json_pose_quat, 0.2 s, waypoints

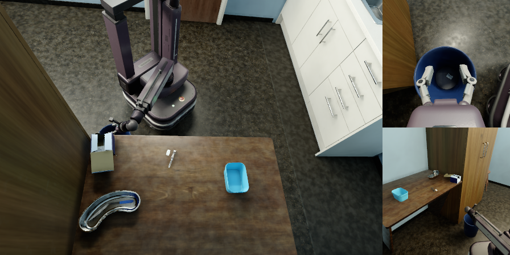R 114 -546 405, -65 -41 -63, -54 84 0, 50. Camera 857 -799 1818, -24 41 -88, 73 68 12
{"arm": {"position": [0.114, -0.546, 0.405], "rotation": [0.411, 0.254, -0.868, 0.117], "gripper": 0.050}}

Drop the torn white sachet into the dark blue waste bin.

{"arm": {"position": [0.114, -0.546, 0.422], "rotation": [0.412, 0.254, -0.867, 0.118]}}
